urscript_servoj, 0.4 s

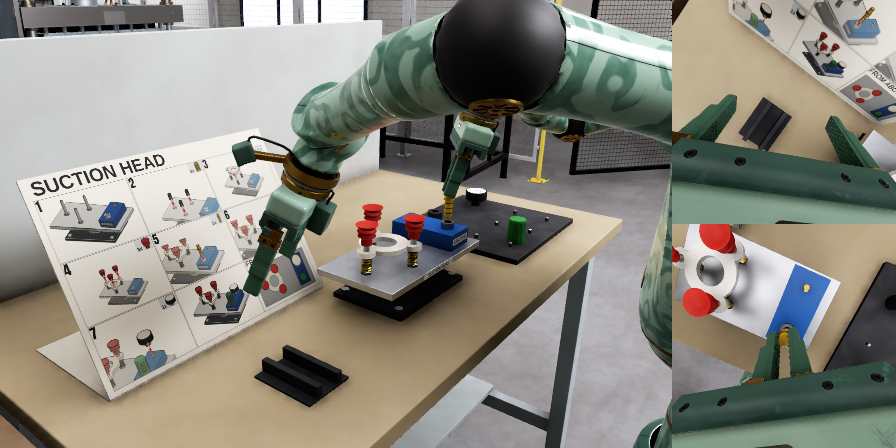R joints 75 14 -64 105 104 -129 -87, 477 -2 169, 25 15 -96, 51 -86 0, 13. L joints -51 121 43 102 -118 65 45, 551 393 153, 37 12 -92, 31 -95 0, 110. Torso joints 312. Base. Camera 75 951 482, 52 -78 -35, -83 -56 0
servoj([1.3012, 0.2499, -1.1139, 1.8398, 1.8224, -2.2526, -1.5105]) # right
rq_move(226) # right
servoj([-0.8876, 2.1155, 0.7573, 1.7834, -2.0570, 1.1411, 0.7885]) # left
rq_move(0) # left
set_torso([0.312])
set_base([0.000, 0.000, 0.0000])

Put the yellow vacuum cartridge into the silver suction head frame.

servoj([1.2747, 0.2504, -1.1114, 1.8342, 1.7872, -2.2397, -1.5342]) # right
rq_move(254) # right
set_base([0.000, 0.000, 0.0001])
